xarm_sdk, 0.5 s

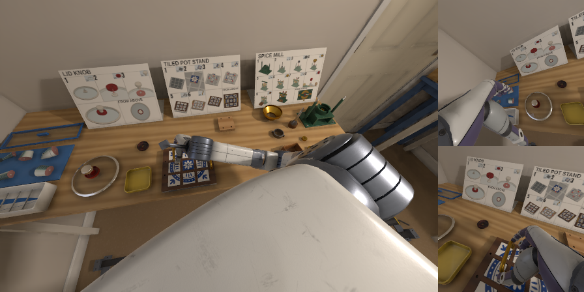R 471 -68 118, 19 46 -87, 92 -38 0, 51, tips 15 2 125, 15 91 125, 6 45 62, -10 43 56, -22 42 51. L 522 275 448, 0 0 -100, -100 0 0, 96, tips 15 12 123, 21 -106 124, 4 -106 125, -13 -107 122, -28 -104 102. Base. Head -35 57. Camera 107 -40 661, 44 -31 -84, -57 -82 0
right.set_servo_cartesian([471.1, -68.0, 118.2, -179.9, -29.8, 67.5])
right.set_gripper_position(450)
right.move_thumb(15.2, 2.4, 124.7)
right.move_index(15.2, 91.2, 125.4)
right.move_middle(6.4, 45.3, 62.5)
right.move_ring(-10.0, 43.1, 55.7)
right.move_little(-21.9, 41.8, 50.8)
left.set_servo_cartesian([521.6, 275.1, 447.7, 180.0, 0.0, -89.9])
left.set_gripper_position(850)
left.move_thumb(15.1, 12.0, 123.1)
left.move_index(21.1, -105.7, 124.2)
left.move_middle(4.0, -106.2, 125.3)
left.move_ring(-12.5, -106.9, 121.5)
left.move_little(-28.1, -104.4, 102.2)
base.move(0.0, 0.0, 0.0)
head.move(-35.0, 57.2)

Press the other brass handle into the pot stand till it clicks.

right.set_servo_cartesian([482.8, -0.7, 74.7, -180.4, -44.6, 64.7])
right.set_gripper_position(315)
right.move_thumb(15.9, 11.2, 124.8)
right.move_index(15.8, 82.6, 126.5)
right.move_middle(6.4, 44.9, 62.7)
right.move_ring(-10.4, 42.5, 56.0)
right.move_little(-21.5, 41.8, 50.8)
left.set_servo_cartesian([521.5, 275.3, 447.7, 180.0, 0.0, -89.9])
base.move(-0.1, -0.1, 0.0)
